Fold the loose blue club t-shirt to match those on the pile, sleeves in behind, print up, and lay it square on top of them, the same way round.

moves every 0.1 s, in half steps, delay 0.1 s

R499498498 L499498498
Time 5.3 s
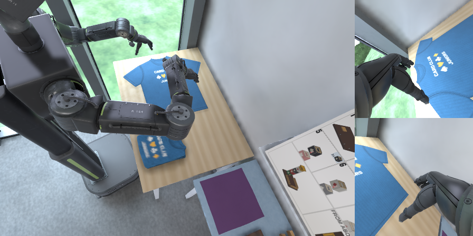C562 R529686406500600500585500552080t513490603i518589604m503590605r489590602l476588586e512628318 L469699470500600500415500447080t513510603i518411604m503410605r489410602l476412586e376676461

B503499497
B512497491
B523495482
B533492474
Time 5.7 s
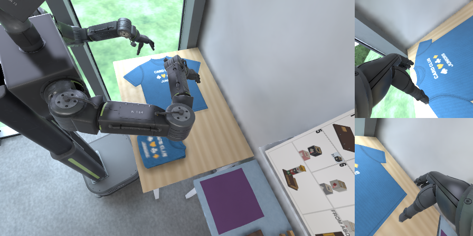C562 R532685404501600500586500551080t513490603i518589604m503590605r489590602l476588586e514628317 L474698469500600500414500449080t513510603i518411604m503410605r489410602l476412586e380676462

B540490468
R505504497 B545489465
B548488463
B547488463
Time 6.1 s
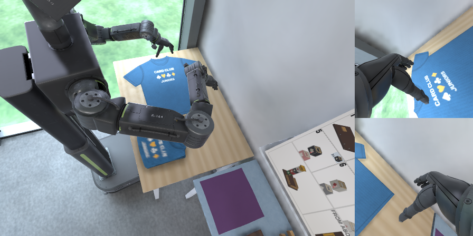C562 R556687396500600500591500542080t513490603i518589604m503590605r489590602l476588586e526629311 L504699466500600500409500458080t513510603i518411604m503410605r489410602l476412586e407676467

B542489466
B535491472
B526494479
B515496488
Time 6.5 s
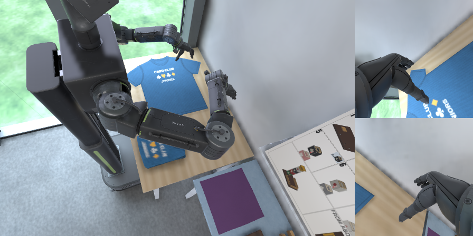C562 R576687385500600500594500533080t513490603i518589604m503590605r489590602l476588586e540628303 L532699460500600500406500467080t513510603i518411604m503410605r489410602l476412586e436676471

hold
hold
L494498501
hold
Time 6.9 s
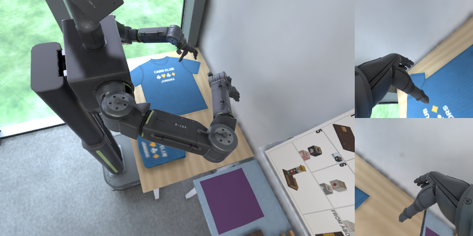C562 R577686383500600500595500532080t513490603i518589604m503590605r489590602l476588586e542628301 L534699459500600500405500468080t513510603i518411604m503410605r489410602l476412586e442676471

hold
hold
hold
hold
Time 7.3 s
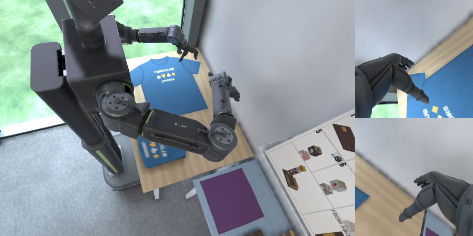C562 R578687383500600500595500532080t513490603i518589604m503590605r489590602l476588586e542629301 L535699459500600500405500468080t513510603i518411604m503410605r489410602l476412586e442676471

R487508506t500501501i500499501m500498500r500498500l500499501 L490504516t500499500i500501500m500502500r500502500l500501501e492486517
R477520513t500505501i500498501m500499500r500495500l500497502 L487510533t500495501i500502501m500501500r500505500l500503502e480468533
R470532521t500515503i500493502m500496500r500496500 L482520551t500485503i500508502m500505500e468450550
R464540526t500505501i500496501m500496500r500497500 L478524561t500495501i500506501r500503500e462448551
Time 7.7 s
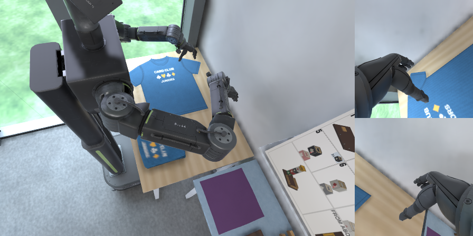C562 R576689385500600500595500532079t513495604i518586605m503588605r490586602l476585587e542630303 L533701463500600500405500468079t513505604i518414605m503412605r490414602l476414587e439672475

R458548528t500502500i500496500m500495500r500497500l500497502 L473530570t500498500m500505500r500504500l500503502
R453554531500502500500t500500499i500497499m500495500r500495500l500496502 L471534575t500499500m500501500r500505500l500504502
R453560531i500497499m500495500r500495500 L468542579500502500500t500486501i500505501m500503500r500505500l500504502
R452568534t500504500i500496500m500495500r500495500l500497501 L469548581t500497500i500504500m500505500
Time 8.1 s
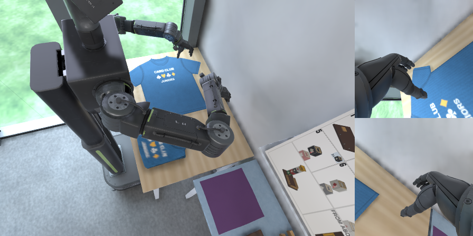C562 R569697390500600500595500531069t513499605i518580605m503582605r490581602l476582589e543636308 L529706474500600500405500468069t513499605i518419606m503416605r490419602l476418589e432666481

R452574534i500496500m500495500r500496500l501497501 L471554580r500504500l501503501
R452580534t500506500i500496500m500499500r500495500l501495502e491548542 L470556578t500503499m500505500r500505500l501504502
R453582531t500516500i500491500m500496500r500496500e488548545 L471560575t500500499i500502499m500505500r500505500
R456584529t500503500i500496500m500495500r500496500l500496502e485550544 L471564571t500498499i500503499m500505500r500504500l500504501
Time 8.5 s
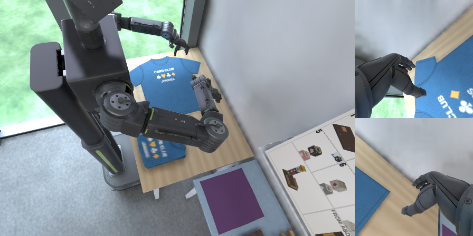C562 R562710395500600499595500531057t513506605i518574605m503578605r490576602l477577591e541643315 L525715487500600499405499469062t513497605i518423606m503423605r490424602l477422591e427663483

R459586526502500499500t500500499e483552543 L475566565t500497500i500504500m500505500
R463586524t500496500i500501500m500496500r500497500 L477566559t500494500i500503500m500502500r500503500l500502500
R468584522t500499500i500499500l500499500 L480566551t501485499i500508500m500505499r500502500
R471580518t500501500m500498500l500498500 L482566546t500499500i500501500m500501500r500502500l499499499
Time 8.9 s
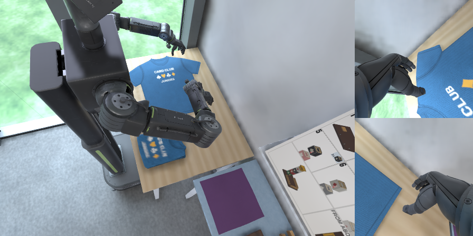C562 R556722399500600500595500531053t513507604i518572605m503573605r490573602l477575592e539650320 L521725496500600499405499469053t513493605i518427605m503427605r490427602l478429593e426663483

R474578514t500505500i500498500 L485562538t500495500i500504500m500503500l499498499
R477572513t500501500i500499500r500499500 L487560533502500499500t499506500i500499500m500500501l500501500
R480566509e477534531 L488554526l499497499
R485556509 L490548520t500504500
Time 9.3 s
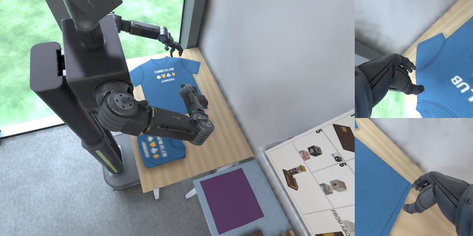C562 R553735402500600500595500531049t513509605i518570605m504571605r490572602l477573592e535658325 L519735503500600499405500469047t513489604i518431605m503429605r490429602l478431593e428665481

R491538504 L493534512
R494520501
hold
hold
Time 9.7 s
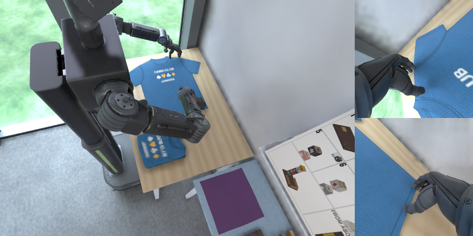C562 R551741403500600500595500531050t513508605i518570605m504571605r490571602l477573592e532661328 L518741505500600500405500469050t513492604i518430605m503429606r490429602l477430593e430667480

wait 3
L498496496
R498496496 L499494494
hold
L498496496
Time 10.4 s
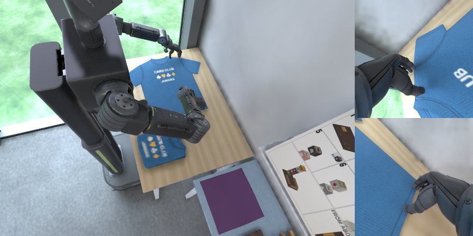C562 R551741403500600500595500531050t513508605i518570605m504571605r490571602l477573592e532661328 L518741505500600500405500469050t513492604i518430605m503429606r490429602l477430593e430667480

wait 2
R499502498 L499500498
R499506498 L499504498
R499510498 L499510498
R499514498 L501514497
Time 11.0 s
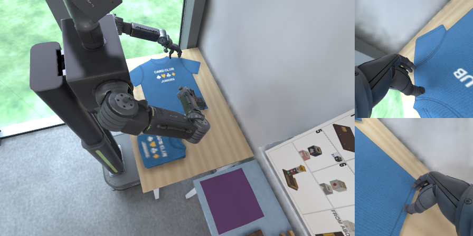C562 R551741403500600500595500531050t513508605i518570605m504571605r490571602l477573592e532661328 L518741505500600500405500469050t513492604i518430605m503429606r490429602l477430593e430667480

R499518498 L501516497
R499518498 L499516498
R499516498 L498514496
R501512497 L498512496
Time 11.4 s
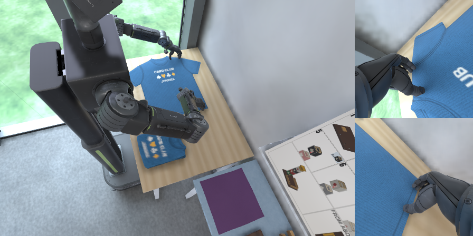C562 R551744403500600500595500531050t513508605i518570605m504571605r490571602l477573592e531663329 L518744505500600500405500469050t513492604i518430605m503429606r490429602l477430593e431669479

hold
hold
hold
hold
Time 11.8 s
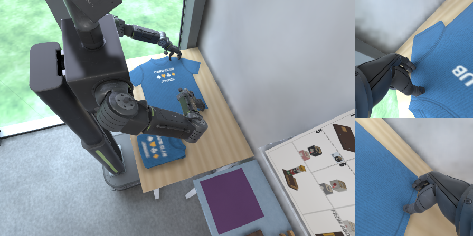C562 R551745403500600500595500531050t513508605i518570605m504571605r490571602l477573592e531663329 L518745505500600500405500469050t513492604i518430605m503429606r490429602l477430593e432669478

Ri500501500 L499502498
R499504498 Li500499500m500500499
L499504498
R499506498 Lt500499500
L499504498
Lm500500501
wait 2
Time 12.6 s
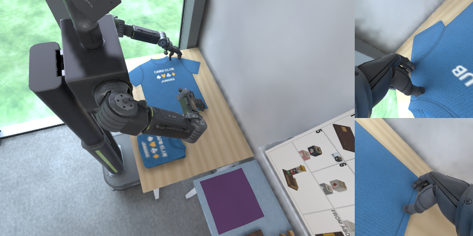C562 R551745403500600500595500531050t512508605i517570605m503571605r490571602l477573592e530664329 L518745505500600500405500469050t512492604i517429605m503429605r490429602l477430593e432669478

Rt500501500i500499500r500496500l500496500 Lt500498500i500501500r500505500l500500499
Rt501510499i500495500m500498500r500494500l500494500 Lt501490500i500505500m500502500r500506500l500504499
Rt501519498i500491500m500495500 Lt501482498i500509499m500504499
Rt502524496i500488499m500493499r500496500l500497500 Lt501478497i500511499m500506499r500503500
Rt502525494i500485498m500490499r500495500l500496500 Lt502475494i500514498m500509499r500504500l499502499
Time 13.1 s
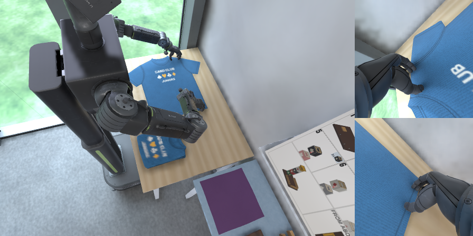C562 R552745403500600500595500531036t513518604i517566605m503568605r490566602l477567592e530664330 L518745505500600500405500469037t513483604i517435605m503432605r490434602l478434592e432669478

Rt501513496m500491499r500493500l500493500 Lt501486497i500510499m500508500r500506500l499505500
Rt500502500i500493499m500494500r500492500l500492500 Lt500497500m500506500r500508500l500507500
Rt499496502i500498500r500495500 L496500497t499504501i500502500r500505500l500505500
Rt499490503i500503501m500501501r499500500l500501500 Lt499509503i500497501m500499501r500501500l500500499
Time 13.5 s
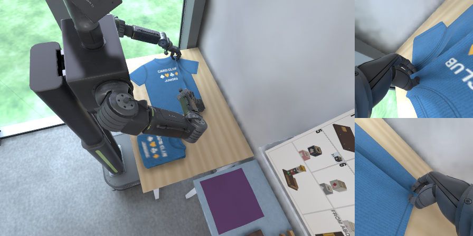C562 R552745403500600500595499531011t514533601i517555604m504558604r490557602l477559592e530664329 L519746505500600500405500469012t514468601i517445604m504441604r490442602l477440592e432670478

Rt499485503i500507501m500504501r500505500l500505500 Lt499514503i500493502m500497501r500496500l500496500
R498502496t499485503i500508501m500505501r500506500l500506500 Lt499514503i500492502m500496501r500495500l500495500
R498502496t499487502i500508501m500505501 Lt499513502i500492501l500496500
Rt499490501i500507501m500504501 Lt500510501i500494501
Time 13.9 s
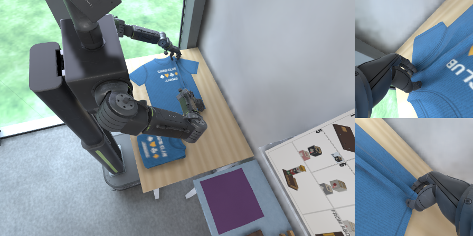C562 R551745403500600500595500531027t513520604i517560605m504561604r490562602l477564592e530664329 L518745505500600500405500469027t513479604i517440605m503438605r490438602l477436592e432669478

Rt499492501m500503502 Lt500508500i501495500
Rt499494501 Lt500507500
Rt500501500i500501500r500496500l500496500 Lt500499500i501500500r500504500l500504500
Rt501513498i500495499m500499499r500495500 Lt501489499i500505500m500502500r500505500l500506500
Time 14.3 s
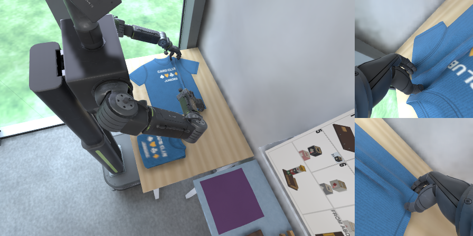C562 R551745403500600500595500531038t512513605i517564605m504563605r490563602l477565592e530664329 L518745505500600500405500469037t513487604i518436605m504437605r490437602l477435592e432669478

Rt502523495i500489498m500496499l500496500 Lt502478496i499510499m500505499
Rt503529491i500485497m500493498 Lt503470491i499515497m500507498
Rt502520493m500493499r500498500l500497500 Lt502478492m500507498r500503500l500502500
Rt501512496i500492498m500494499r500496500l500496500 Lt501489496i500508498m500505499r500504500l500504500
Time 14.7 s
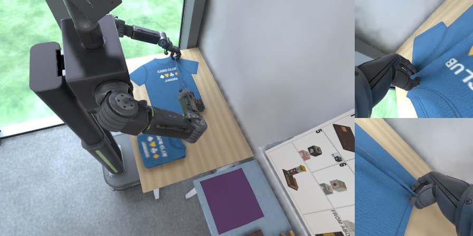C562 R552746403500600500595500531004t515538599i518553603m504557603r490558602l477560592e530664329 L519746505500600500405500469004t515462599i517447604m504443603r490442602l477441592e432670478

Rt500502500i500495499r500495500l500495500 Lt499499500i500504499m500503500r500505500l500504500
Rt499498502i500497500m500498501r500495500l500496500 Lt499504503i500502500m500501501l500504500
Rt499500501i500495500m500497501r500496500l500496500 Lt499502502i500504500m500502501r500503500l500503500
Rt499500501r500497500 Lr500503500l500503500
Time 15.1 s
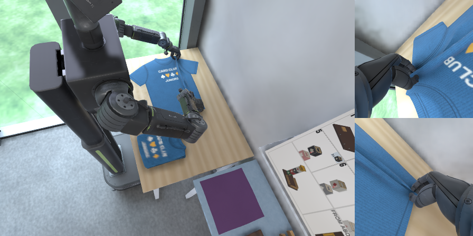C562 R551745403500600500595500531004t514537600i518552604m504555604r490553602l476555592e530664329 L519745505500600500405500469004t514463600i517447604m504445604r490447602l476445592e432669478

Rt500508497i499492498m500496499l501497500 Lt500493497i500507498m500504499
Rt501509497m500496499r500498500 Lt501491497i500508498m500505499r500503500l501502500
Rt502515493i499488496m500494498r500498500l500498500 Lt502484493i500512496m500506498
Rt502517492i500487496m500493498r500498500l500498500 Lt502483492i500513496m500506498l500502500
Rt502517491i500486495r500498500 Lt502482491i499514495m500507498r500502500l500502500
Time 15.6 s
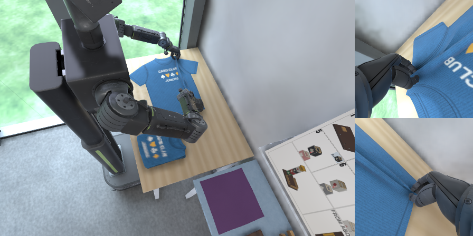C562 R551745403500600500595500531001t514538601i517551604m503553604r490550602l477551592e530664329 L519745505500600500405500469002t514463601i518449604m503448604r490450602l477448592e432669478

Rt502518491m501492498r500498500l500498500 Li499515494r500502500l500502500
Rt502518490i499485494m501491497r500498500l500498500 Lt502481490m500507498r500503500l500502500
Rr500498500 Li499516494l500502500
Rt502519490i500484494 Lm501507497
Rl500499500
Lt502480489i500517494m501507497r500502499l500501500
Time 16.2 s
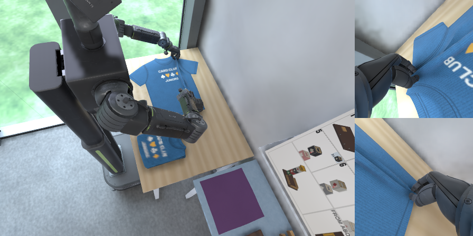C562 R551745403500600500595500531001t514538601i517551605m504552605r490547602l477548592e530664329 L518745505500600500405500469000t514462601i517449605m503449605r490453603l477452592e432669478

Rm500491497r500499500l500499500
Lm500508497
Li498517493l500501500
R498502496t501520489i498483493l500499500 L496500497t501479489r500502500
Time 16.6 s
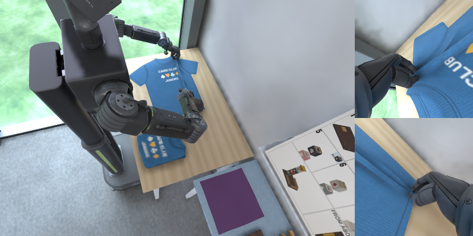C562 R551745403500600500595500531001t515538601i519551605m504551605r490546602l477547592e530664329 L518745505500600500405500469000t515462602i519449605m504450605r489454602l477453592e432669478

R496496497m500491496 L496496497
R496490495r500499500 L495490498
R493482494 L492482497i499518493m500508497l500501500
R490474493 L488474497
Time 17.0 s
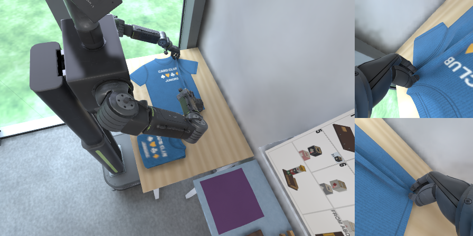C562 R551745403500600500595500531000t515538601i519551605m503551605r490545603l477547592e531664329 L518745505500600500405500469000t515462602i518449606m504450605r489455602l477453592e431669478

R488468493 L485466496t502479488
R485462492e514482487 L484460494t501478488m500508496r500501500
R482460491e515480489 L481458493
R478458490e515480489 L479456492i496518492r500501500
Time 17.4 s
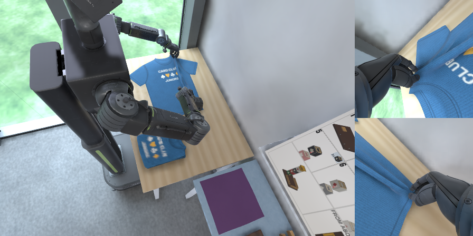C562 R549739402500600500595500531000t515538601i519551605m503551605r490545603l477546592e532662327 L516739505500600500405500469000t516462602i521449606m503451605r489455602l476454592e428667480

R475454489 L475454489i496519492m501509496r500501500l500501500
R471450489 L471448489
R467448487 L465446487
R463446486 L463444486
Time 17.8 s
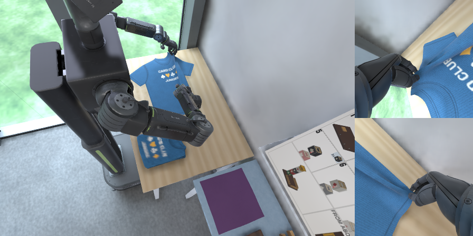C562 R545732401500600500595500531000t515538601i519551605m503551605r490545603l477546592e534659324 L512732504500600500405500469000t515462602i519449606m503451605r489456603l476455592e422662483

R460446485e514476491 L460444485
R457446485e516468497 L457444485
R454444486e526446512 L455444484r500501500
R451446485e534416530 L452446483
